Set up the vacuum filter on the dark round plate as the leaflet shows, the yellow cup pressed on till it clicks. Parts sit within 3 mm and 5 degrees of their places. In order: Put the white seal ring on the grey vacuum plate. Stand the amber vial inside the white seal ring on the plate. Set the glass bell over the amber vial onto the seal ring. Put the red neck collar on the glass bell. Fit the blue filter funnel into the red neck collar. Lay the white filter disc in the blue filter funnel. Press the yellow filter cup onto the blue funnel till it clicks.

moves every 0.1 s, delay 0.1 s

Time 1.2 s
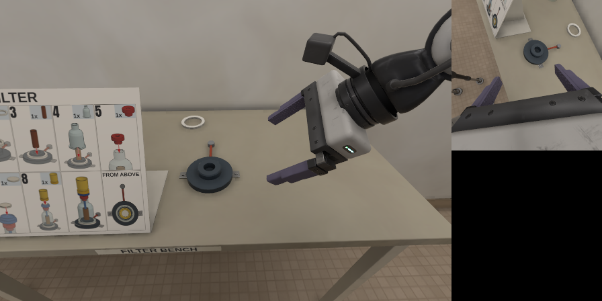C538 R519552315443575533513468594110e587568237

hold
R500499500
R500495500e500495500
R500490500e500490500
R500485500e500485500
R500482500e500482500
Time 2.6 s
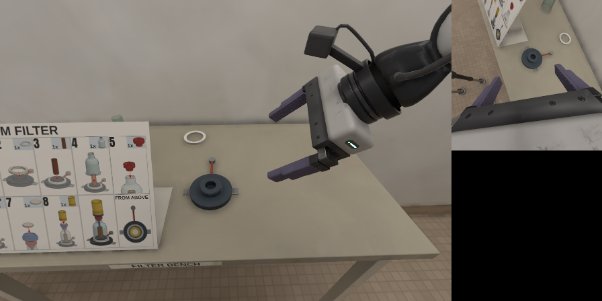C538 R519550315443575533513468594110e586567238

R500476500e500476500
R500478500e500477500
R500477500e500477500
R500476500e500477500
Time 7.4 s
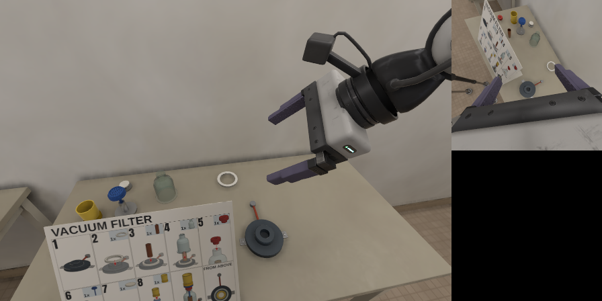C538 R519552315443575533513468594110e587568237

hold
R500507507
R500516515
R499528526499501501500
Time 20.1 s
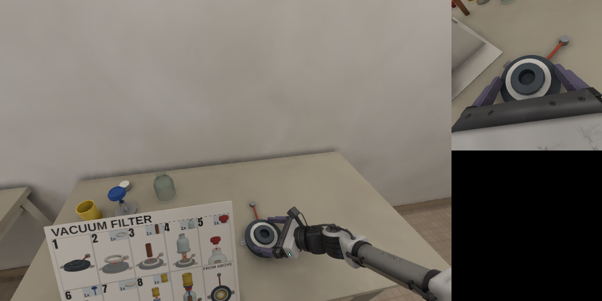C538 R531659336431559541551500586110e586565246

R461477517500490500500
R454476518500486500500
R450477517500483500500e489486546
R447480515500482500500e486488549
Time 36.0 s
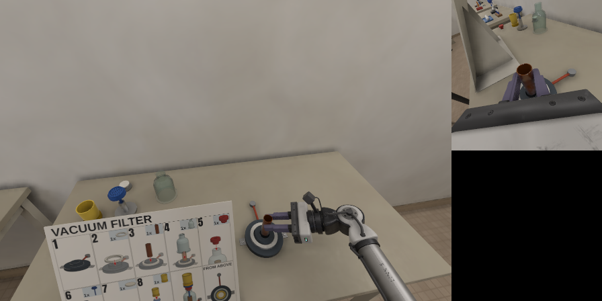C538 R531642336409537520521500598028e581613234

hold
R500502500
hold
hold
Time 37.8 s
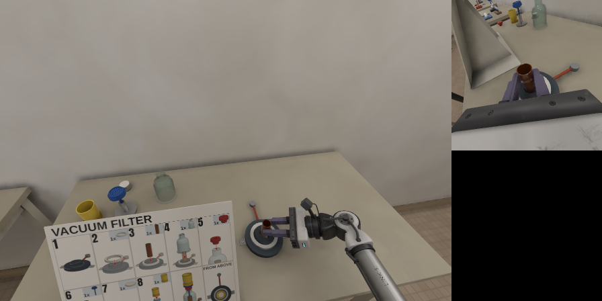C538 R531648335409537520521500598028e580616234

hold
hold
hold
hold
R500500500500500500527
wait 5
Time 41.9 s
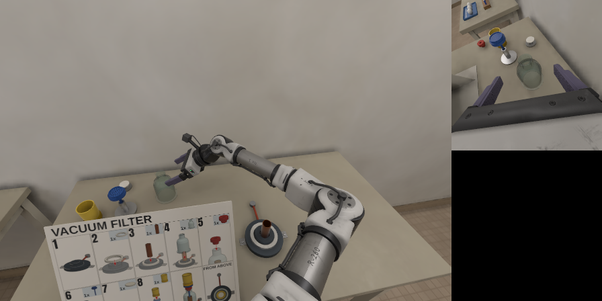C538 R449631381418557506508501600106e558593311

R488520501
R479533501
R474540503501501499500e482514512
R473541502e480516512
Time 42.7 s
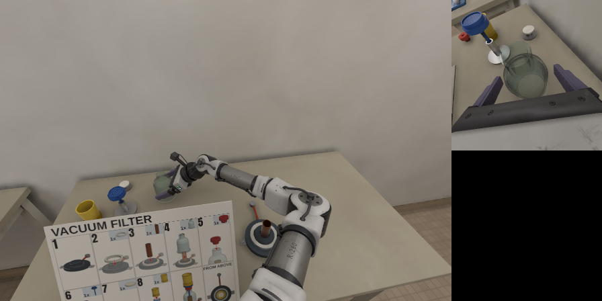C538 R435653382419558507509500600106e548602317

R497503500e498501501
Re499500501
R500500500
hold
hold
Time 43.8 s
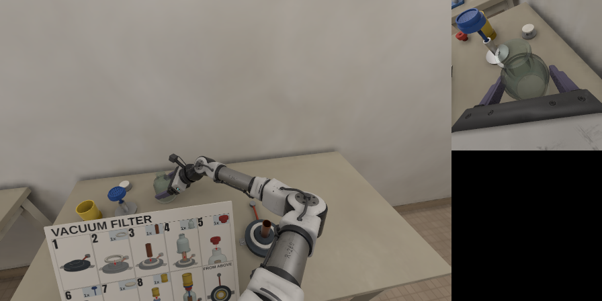C538 R434654382419558507509500600082e547603317

hold
hold
R500500500500500500496
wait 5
R503492499
R507485497
R518478492
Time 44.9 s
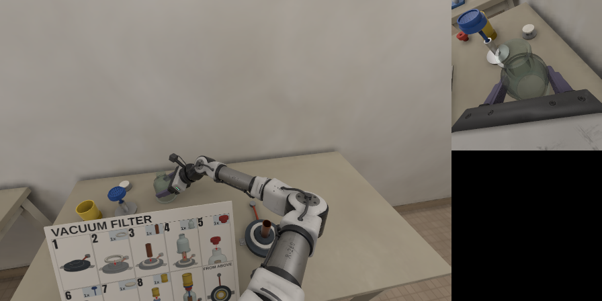C538 R435653382419558507509500600076e547603317

R530477487
R542478482500501501500
R547480479500502501500
R549482478
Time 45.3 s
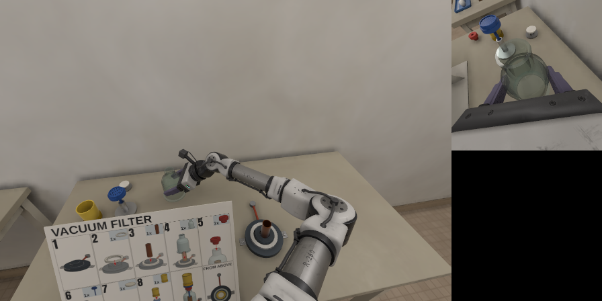C538 R447644376418557508510500599076e557598311

R549482478499501500500
R549482477499502500500
R550482476
R550483476500502500500
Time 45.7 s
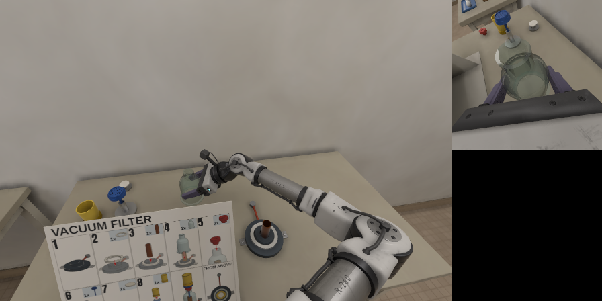C538 R467637367419557511513500599076e572595295

R550484477500502500500e524491454
R549485477500503500500
R550484476500503500500
R550484476500503500500
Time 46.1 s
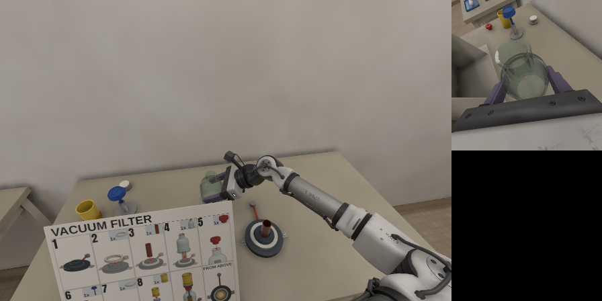C538 R487631358419558514517500599076e582591276

R550485476500503500500
R550487475499503500500
R550488475499504500500
R550492474500504500500
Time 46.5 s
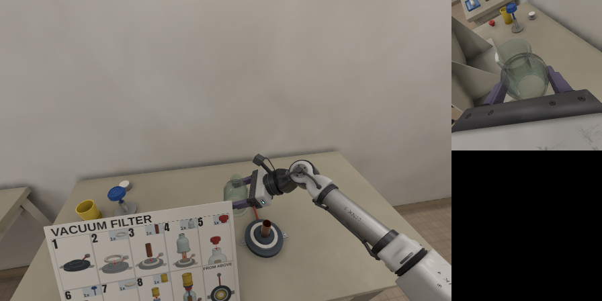C538 R504626349420558517521500598076e587590256

R549497474500503501500
R544504477500503501500
R536511482
R522521489500502500500
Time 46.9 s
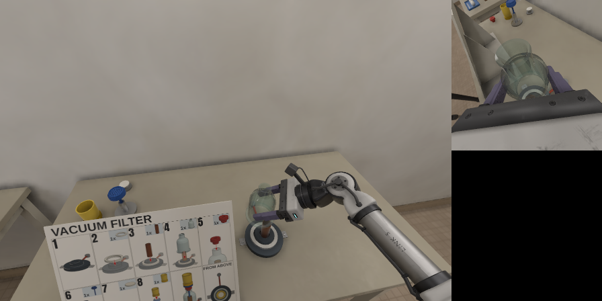C538 R525625338421557521526500597076e587591238

R510529495e498509492
R502535499e498512498
R502535500e497516501
R501528500
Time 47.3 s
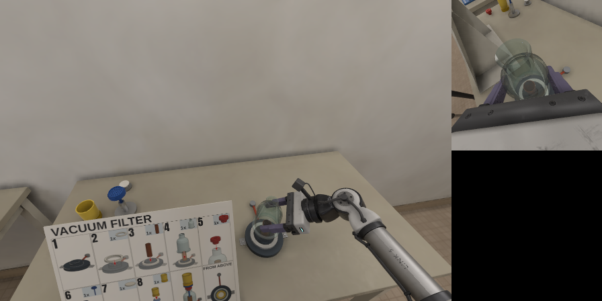C538 R529637336421557522527500596076e586595233

R500518500
R500509500
R500504500
hold
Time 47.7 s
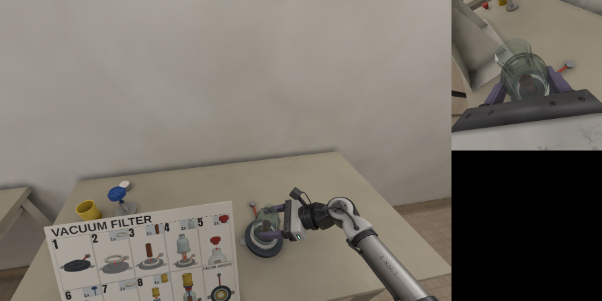C538 R529644336421557522527500596076e585601234

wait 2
R500500500
R500502499
R500504499
R501505499
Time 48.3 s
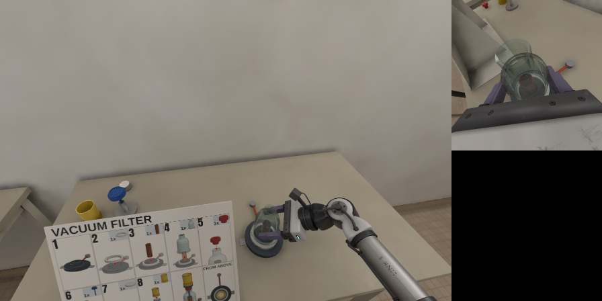C538 R529645336421557522527500596076e585601234

R501505500
R500505500
R499504500
R500504500
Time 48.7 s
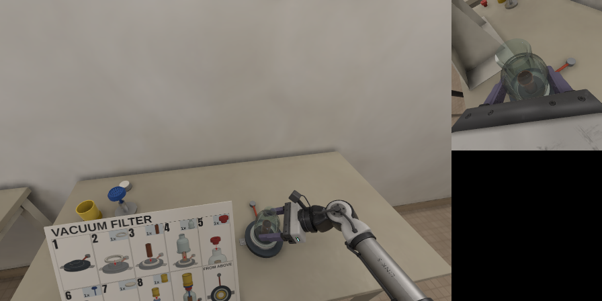C538 R529647336421557522527500596076e585602234

R500504500
R500503500
R500502500
hold
R500500500
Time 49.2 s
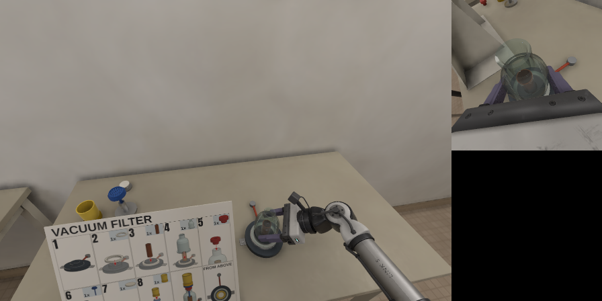C538 R529648336421557522527500596076e584603234

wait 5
R500500500500500500530
hold
hold
hold
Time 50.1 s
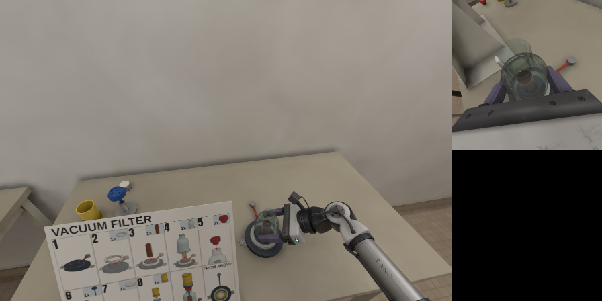C538 R529648336421558522527500596083e584603234

hold
hold
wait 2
Re502493501
Re506475505
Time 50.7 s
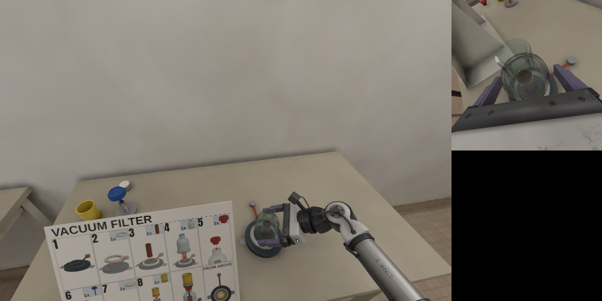C538 R529648336421557522527500596106e584603234

Re508460510
R500500499e508450513
Re507451516
hold
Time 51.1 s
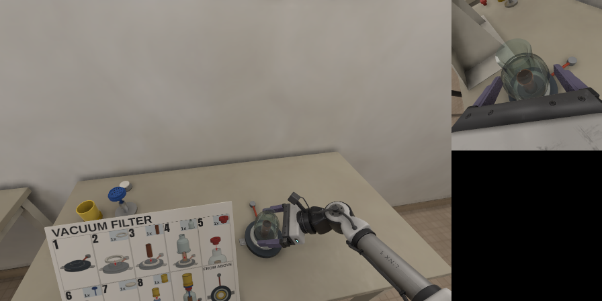C538 R529648336421557522527500596106e587589237

Re500457519
Re498452524
Re495450527
Re494465522
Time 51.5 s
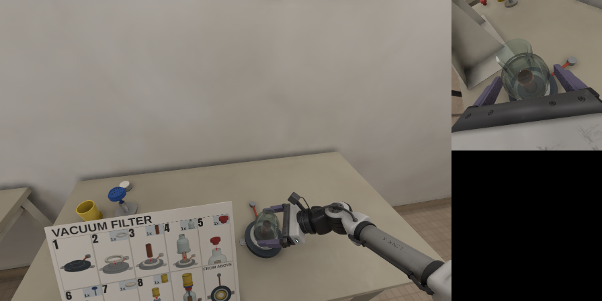C538 R529649336421558522528500596106e587572244

R500499500500499500500e492466524
Re492471522
Re494481515
hold
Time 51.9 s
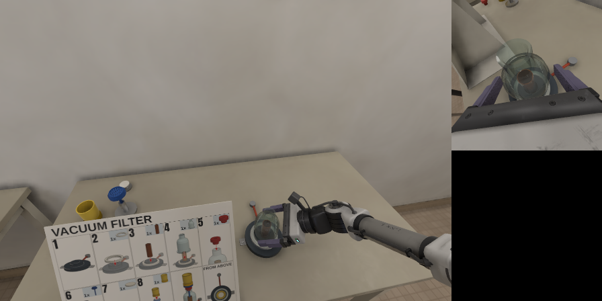C538 R529648336421558522527500596106e585558253

hold
hold
R497491501e500498495
R494479502e500497489
R489465505500499500500e499494486
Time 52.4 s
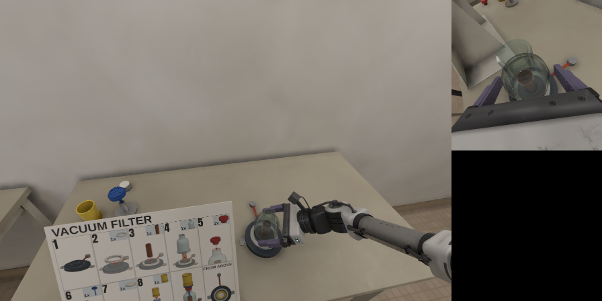C538 R529647336421557522527500596106e584556254

R484457508500497500500e499495489
R476455515500494500500e498494503
R470459521500490500500e498499519
R463472527500486500500e496504540
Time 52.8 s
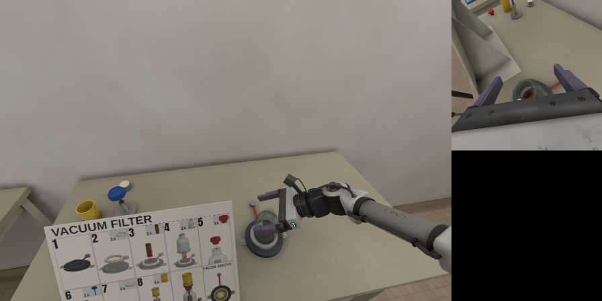C538 R523632339421558519523500597106e583553251

R458486529500483500500e493508554
R452497528500481500500e488511563
R449504524500481500500e483513564
R447508519500482500500e479512560
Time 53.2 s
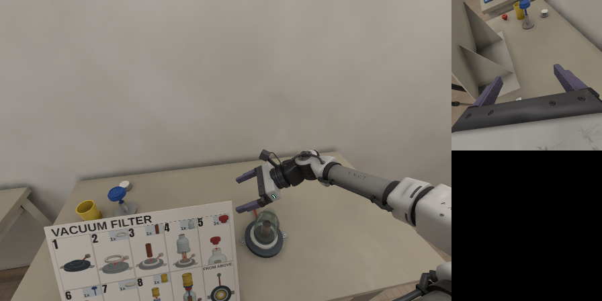C538 R506624350419558500501500600106e580556270

R446508514500483500500
R445507509500484499500
R443506505501485499500
R443505503501486499500e468504543
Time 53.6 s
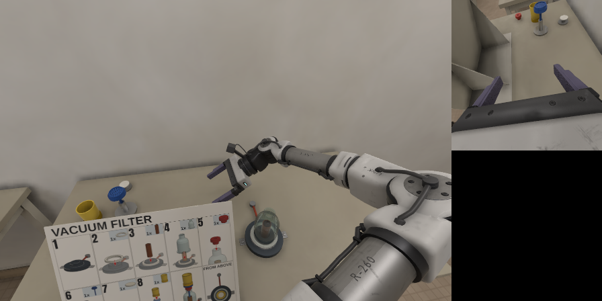C538 R485627356421558480476501597106e571561293

R443503501501487498500
R443501499501488497500
R443498498502488497500
R444497496502488497500e459497532
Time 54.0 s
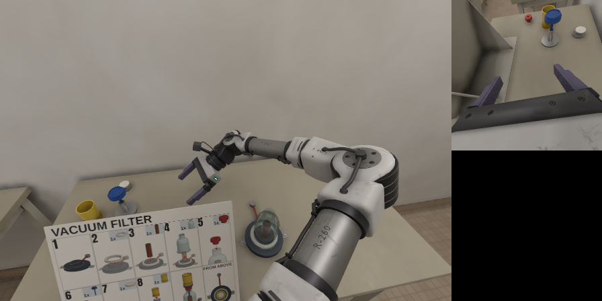C538 R462628357428561467458501591106e557562310

R444495496502489497500e455493530
R444494495503490496500
R444494494503490496500
R445495493504490495500
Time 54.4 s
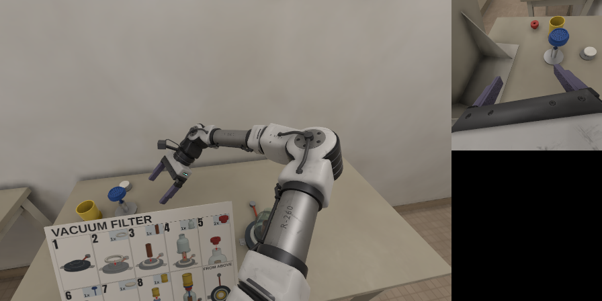C538 R439627355437565457444500583106e540560322

R445497492504490495500e447492518
R445501492506491494500
R445505491506491493500
R446510490507492493500
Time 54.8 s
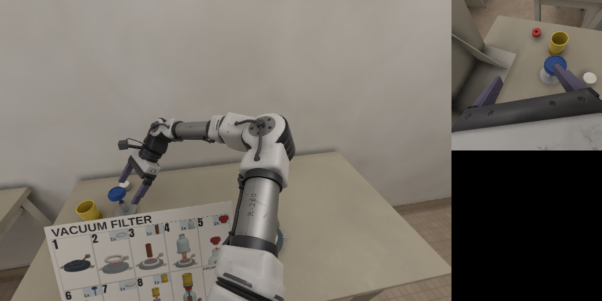C538 R417626352448572453433500575106e519558330

R447515488508492493500
R449520486510493492500e441497501
R451522483510494491500e440495496
R454523480511495491500
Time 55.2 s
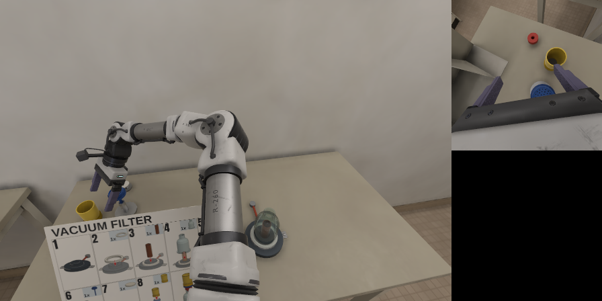C538 R396631347461581456425500566106e495558333

R456523476512496491500
R459523472513497490500e451499488
R462522469513498490500e453501486
R468522471511500492500e461506488
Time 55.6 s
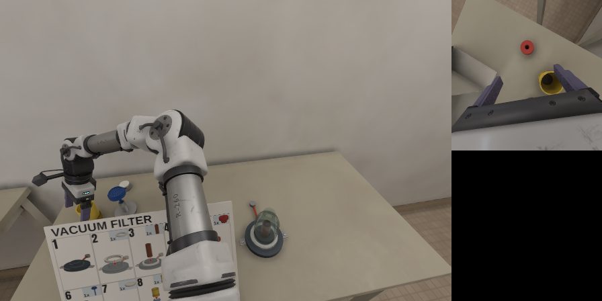C538 R378640338475591468421500562106e473557329

R475520476509500494500e469506489
R486517484506500496500e480506493
R493512491503500498500
R497508496
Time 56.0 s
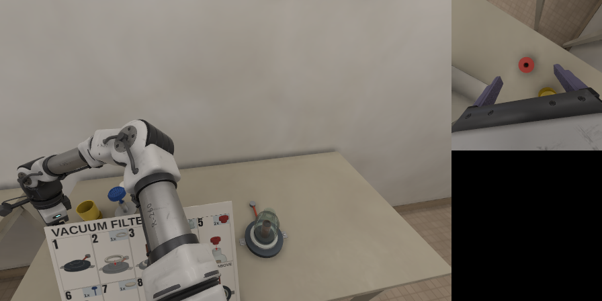C538 R368648328484597480421500561106e460559324

hold
R500501500501500500500
hold
R500500500
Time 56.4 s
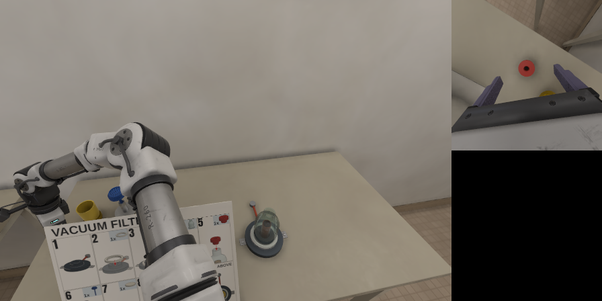C538 R367650327485597481421500561106e459560324

hold
hold
R500509499500500500460
R499518497
R498526496
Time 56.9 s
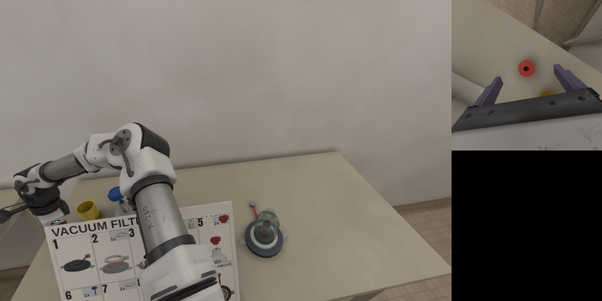C538 R367652327485597481421499561106e458560324

R498527496
R498522496
R499515497
R499507499
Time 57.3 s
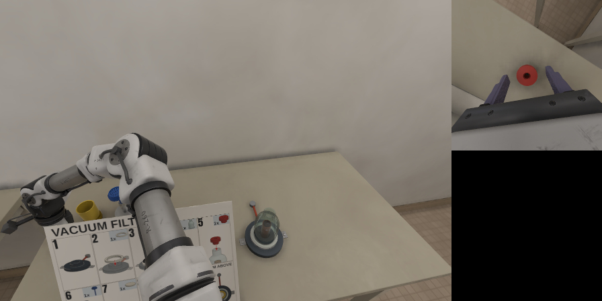C538 R366661325485597481421500561075e456566324

R500504500
hold
hold
hold
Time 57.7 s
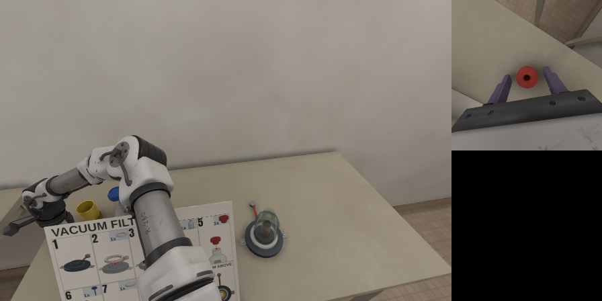C538 R366663325485597481421500561066e455568324

R500500500499500500472
hold
hold
hold
hold
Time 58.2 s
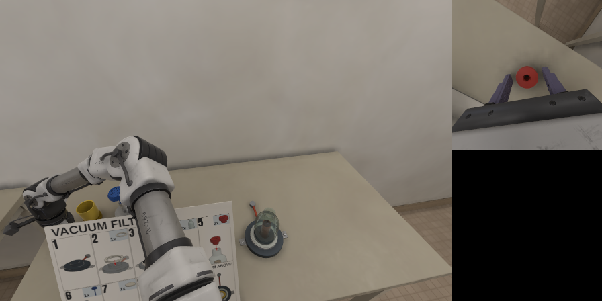C538 R366663325485597480421500561055e456568324

hold
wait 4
R501491501
R503482502
R510471507501502500500
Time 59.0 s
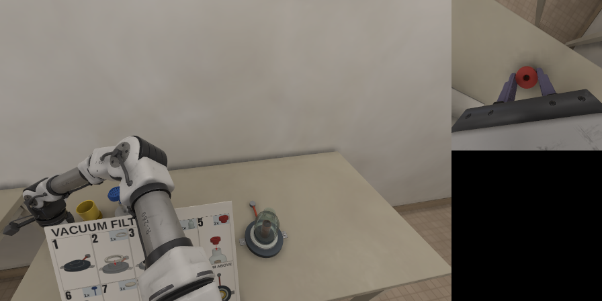C538 R366663325485597480421500561041e456568324

R519466510500503500500
R529462515500504500500
R536463518500505500500e541476509
R540464517500507500500e548481510
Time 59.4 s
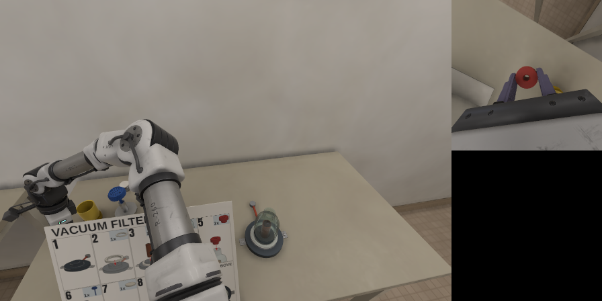C538 R373650329484597481423500564041e464558326

R543465515499508499500e553490511
R543464511499509500500e556496510
R543463508500510500500e556496506
R543463505500511500500e555497502
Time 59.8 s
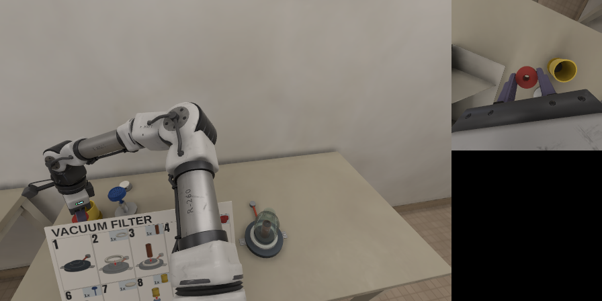C538 R390636335482597483430500572041e485553330

R543463502500511499500e554499499
R544465500499511499500e554503497
R546466499499511500500e552500493
R548469499499510500500e553501490
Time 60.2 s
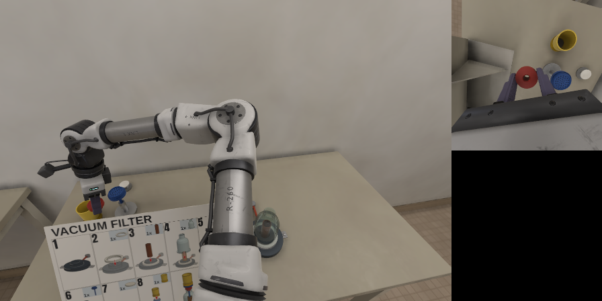C538 R407621336480597486442500582041e507552330

R549472499500508500500e551503488
R551477501499506500500e550502484
R554482503499504500500e549498479
R556489504499501499500e548501477
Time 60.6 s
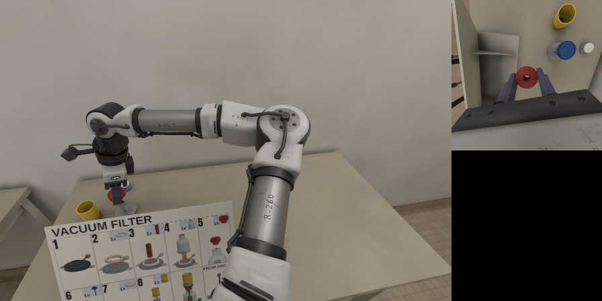C538 R427610336478597489452499588041e529552325

R557494505500499499500e546505476
R557500507500497499500e544509475
R557502508499496500500e542512474
R556505509499496500500e539513473
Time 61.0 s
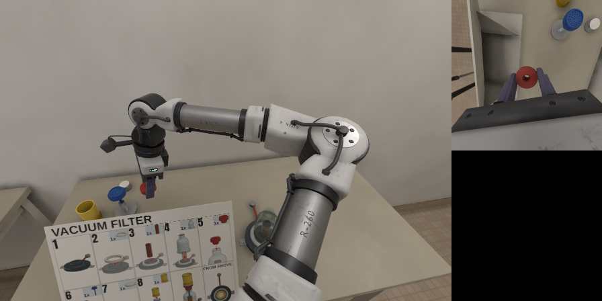C538 R449606338478597489452500588041e548553315

R556507509500496500500
R557508509500497499500
R557508508500498499500
R557507508
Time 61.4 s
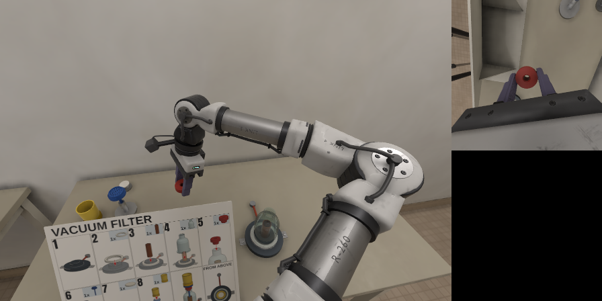C538 R472609341479597487448500585041e563559304

R556507506500501500500e526506466
R557507503500503500500e524499462
R557507499500506500500
R557507495500508499500
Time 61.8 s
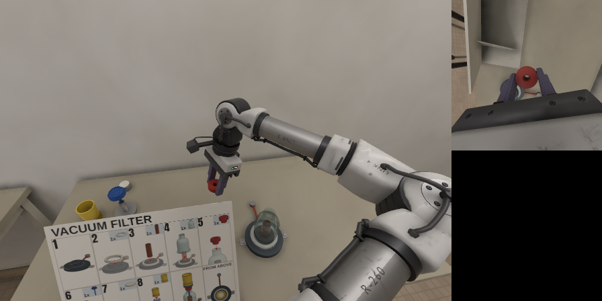C538 R494611344478597487449500586041e574562290

R556508491500509499500
R554509486499510500500
R551511483500511500500
R544514483500510500500
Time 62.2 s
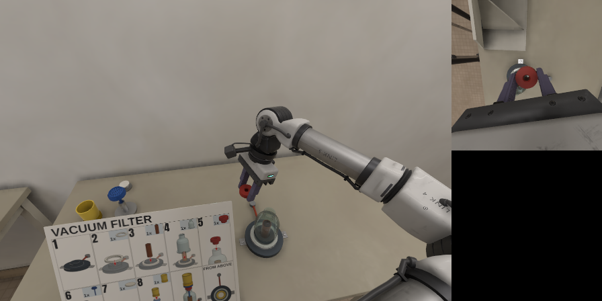C538 R517615341477597490459500591041e582565272

R534516485500508499500
R520515491500505499500
R510512496
R503508499499501500500
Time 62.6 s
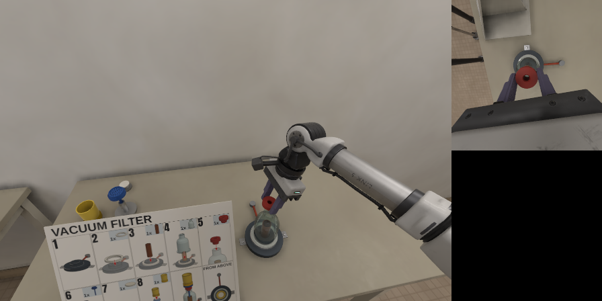C538 R531620335477597493470500595041e586569258

R501504499
R500501500500500500500
hold
R500500500
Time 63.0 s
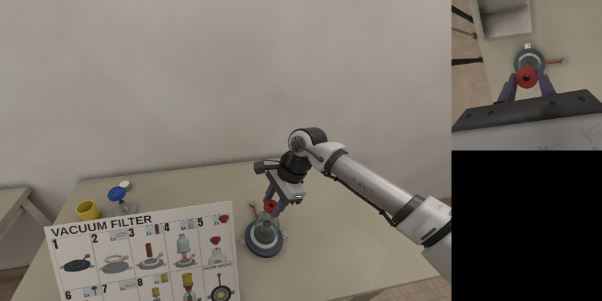C538 R532623334476597492471500596041e586570258

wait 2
R500501500
R499503501
R499505501
R500506501
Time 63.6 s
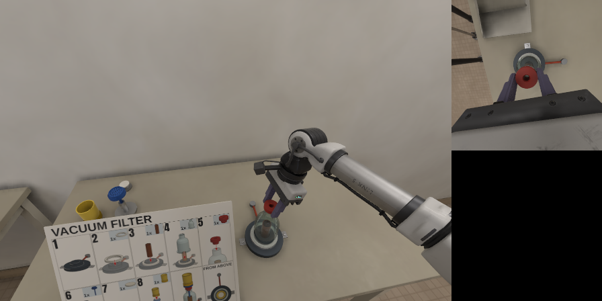C538 R532623335476597493471500596041e586570258

R500506500
R500506500
R500506500
R500506500
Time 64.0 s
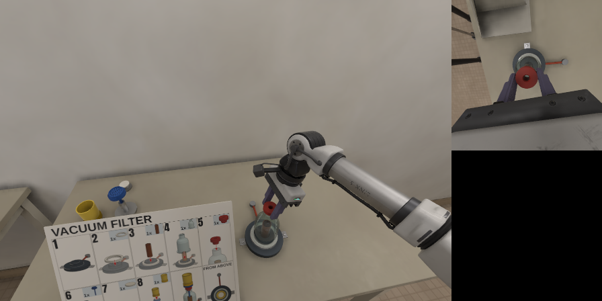C538 R532625335476597493471500596041e586571258

R500505500
R500505500
R500505500
R500505500
